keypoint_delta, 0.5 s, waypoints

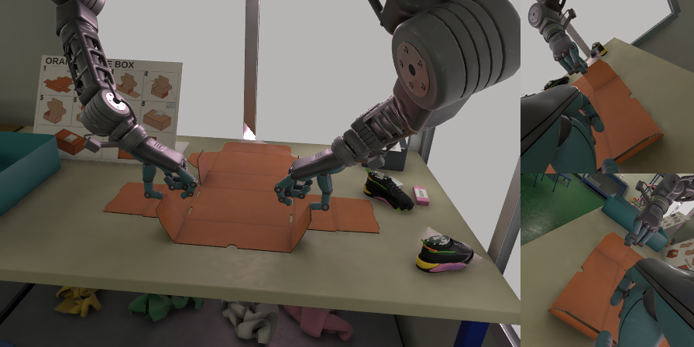R 99 431 734, -13 99 1, -99 -13 9, 22, tips 17 22 104, 16 74 108, 6 44 74, -10 40 66. L -170 433 757, 14 99 -1, -98 14 10, 23, tips 16 -21 105, 16 -74 107, 6 -44 74, -10 -40 66. Base. Camera 495, 2 43 90, 100 -4 0

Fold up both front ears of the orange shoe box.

R531524497500501499491498500t499500501i500500501m500500501r500500500 L473524504508500500499500501t502500501i500500500m500500501r500500501 B500500500
